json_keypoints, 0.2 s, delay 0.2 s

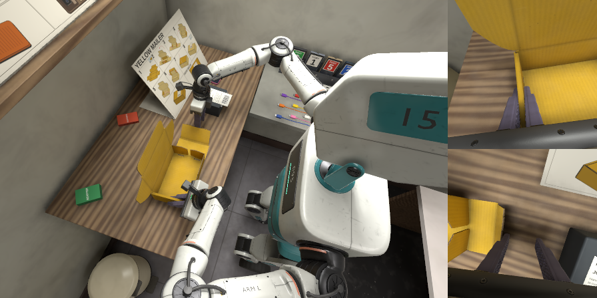R 510 -253 49, 0 12 -99, 3 -99 -12, 56. L 493 109 31, 65 3 -76, 4 -100 -1, 9. Base. Camera 318 277 874, 5 -47 -88, -96 -28 9
{"right": {"points": [509.7, -268.0, 167.7, 508.4, -215.6, 53.2, 511.0, -290.9, 44.0]}, "left": {"points": [415.1, 105.5, 122.1, 493.4, 94.8, 30.6, 492.3, 124.1, 31.0]}, "base": [0.0, 0.0, 0.000]}

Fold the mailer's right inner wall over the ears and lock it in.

{"right": {"points": [501.5, -280.3, 156.3, 506.6, -183.9, 75.4, 509.1, -248.5, 34.7]}, "left": {"points": [415.3, 104.8, 117.9, 493.0, 95.1, 25.9, 492.1, 122.5, 26.3]}}
